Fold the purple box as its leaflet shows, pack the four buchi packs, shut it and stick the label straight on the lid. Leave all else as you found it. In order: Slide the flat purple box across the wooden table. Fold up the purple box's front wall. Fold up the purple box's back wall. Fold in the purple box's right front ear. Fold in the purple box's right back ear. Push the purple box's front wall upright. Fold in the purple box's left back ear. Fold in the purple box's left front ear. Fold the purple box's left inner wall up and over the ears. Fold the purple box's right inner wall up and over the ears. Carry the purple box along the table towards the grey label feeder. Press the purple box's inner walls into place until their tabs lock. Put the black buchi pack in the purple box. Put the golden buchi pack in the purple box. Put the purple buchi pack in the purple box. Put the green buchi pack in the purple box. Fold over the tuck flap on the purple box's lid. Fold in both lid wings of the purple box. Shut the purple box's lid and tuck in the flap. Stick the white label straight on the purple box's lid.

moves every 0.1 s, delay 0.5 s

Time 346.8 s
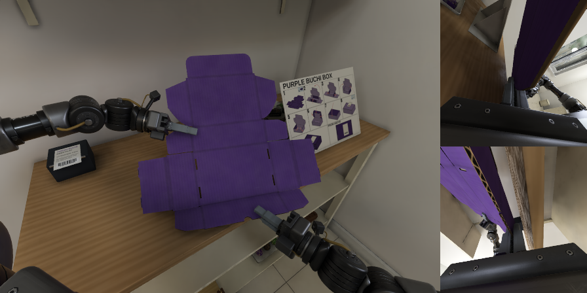C537 R523613331429508570502599490003e630589261 L483576371596527498516439423002e370553323 E523537

R498496504482500497500 L505494486512502503500
R498496504482500497500 L505495486512502503500
R498496504482500497500 L504495485512502502500
R497496505481500497500 L504495485512502502500
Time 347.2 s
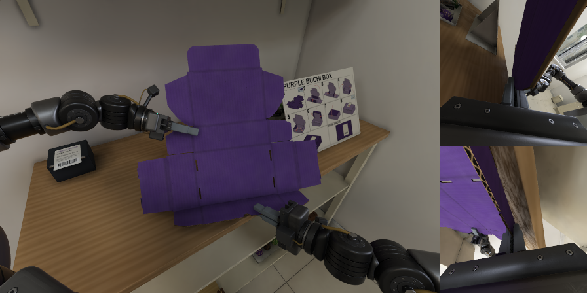C537 R523612332431527567506594468003e630576267 L484573367596530501516452414002e369552322 E523537

R497497505481501497500e481461514 L504496485512502502500
R498497505481501497500 L504497485512502502500
R498498506482500497500 L504497485512502502500
R498497506482500498500 L504497486512502502500
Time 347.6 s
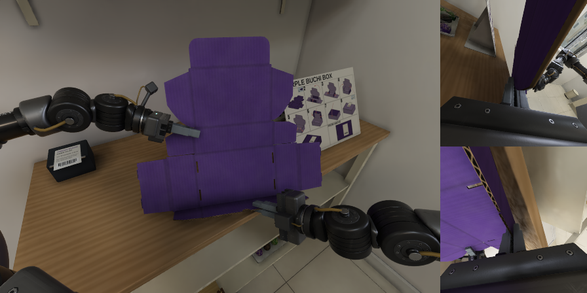C537 R523611333433547558509582444003e627557275 L486571361595532505516468407002e367551320 E523537

R498498504483501498500 L503500490511502502500
R498499501488503499500 L502506507507504501500
R498499499495505500500 L500513525503505501500
R498500498499505501500 L501521536501506501500
